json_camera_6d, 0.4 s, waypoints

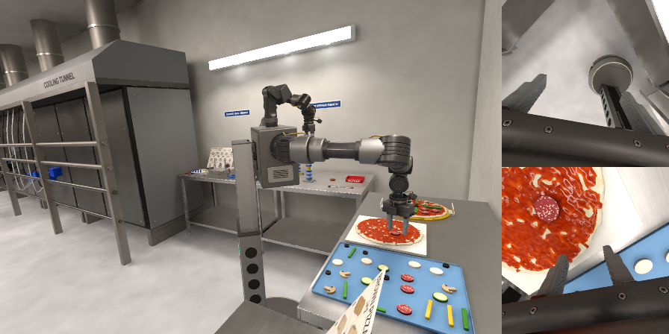R 635 269 1114, 9 98 20, 55 12 -83, 52. L 403 -174 1763, 8 98 20, 10 19 -98, 110. Base. Camera 624, -8 -98 -20
{"right": {"position": [0.635, 0.269, 1.114], "rotation": [0.831, -0.180, 0.527, 0.550, 0.117, -0.827], "gripper": 0.052}, "left": {"position": [0.403, -0.174, 1.763], "rotation": [0.992, -0.101, 0.079, 0.097, 0.189, -0.977], "gripper": 0.110}, "base": [0.000, 0.000, 0.000]}

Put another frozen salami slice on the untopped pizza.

{"right": {"position": [0.569, 0.303, 0.964], "rotation": [0.869, -0.166, 0.467, 0.488, 0.129, -0.863], "gripper": 0.052}, "left": {"position": [0.403, -0.174, 1.764], "rotation": [0.992, -0.101, 0.079, 0.097, 0.189, -0.977], "gripper": 0.110}, "base": [0.000, 0.000, 0.000]}
